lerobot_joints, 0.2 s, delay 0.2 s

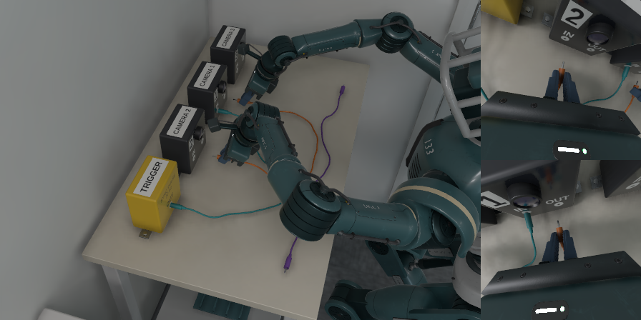R joints 110 3 -109 58 -80 64 -143, 637 26 47, 44 14 -89, 31 -95 0, 11. L joints -45 135 49 104 93 -60 79, 546 248 62, 49 3 -87, 37 -91 18, 10. Torso joints 217. Base. Camera 21 942 996, 38 -56 -74, -82 -57 1
{"right_j1.pos": 110.0, "right_j2.pos": 3.0, "right_j3.pos": -108.6, "right_j4.pos": 58.5, "right_j5.pos": -80.4, "right_j6.pos": 63.9, "right_j7.pos": -142.7, "right_grip.pos": 10, "left_j1.pos": -45.0, "left_j2.pos": 134.6, "left_j3.pos": 49.1, "left_j4.pos": 104.4, "left_j5.pos": 92.9, "left_j6.pos": -59.9, "left_j7.pos": 79.0, "left_grip.pos": 9, "t1.pos": 216.6, "forward.pos": 0.0, "left.pos": 0.0, "turn_left.pos": 0.0}

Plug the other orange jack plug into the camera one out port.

{"right_j1.pos": 108.7, "right_j2.pos": 1.1, "right_j3.pos": -108.5, "right_j4.pos": 54.4, "right_j5.pos": -80.3, "right_j6.pos": 63.9, "right_j7.pos": -144.6, "right_grip.pos": 0, "left_j1.pos": -49.4, "left_j2.pos": 134.8, "left_j3.pos": 49.2, "left_j4.pos": 99.4, "left_j5.pos": 93.4, "left_j6.pos": -55.0, "left_j7.pos": 71.7, "left_grip.pos": 0, "t1.pos": 216.6, "forward.pos": 0.0, "left.pos": 0.1, "turn_left.pos": 0.0}
